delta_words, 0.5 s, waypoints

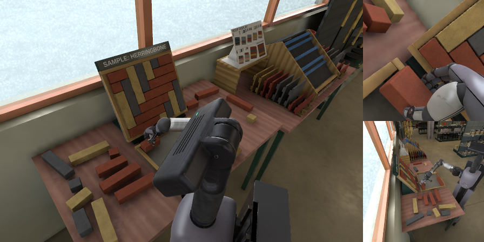R -119 855 792, -2 100 -2, -70 0 72, 42, tips 13 12 105, 18 67 105, 3 67 105, -10 67 102. Base. Camera 1720, 4 66 75, 100 -6 0

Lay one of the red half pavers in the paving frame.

R left 6 down 17 tipaway 0 close 15t502539486i499477495m501487497r500493499 B500500500
